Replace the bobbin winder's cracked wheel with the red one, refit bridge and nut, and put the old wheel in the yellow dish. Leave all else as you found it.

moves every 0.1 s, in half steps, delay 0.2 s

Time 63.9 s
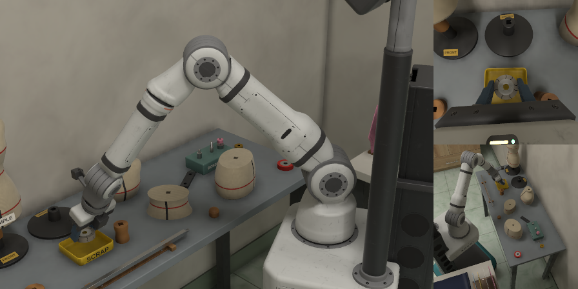C527 R409734589463587533566500575049e493614572

R500536496
R501532497
R500526500
R500520500
R500512500
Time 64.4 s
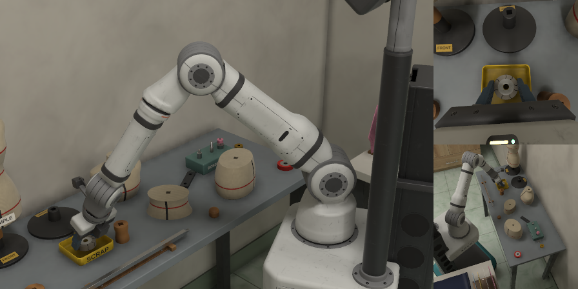C527 R409742588463587533566500575049e488619571

hold
hold
R500500500
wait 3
R500500500500500500510
R500502500500500500509
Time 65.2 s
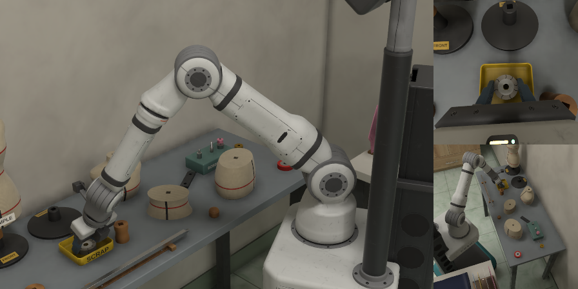C527 R409743588463587533566500575049e488619571

hold
hold
R501490502
R503466501
R505442502500506500500
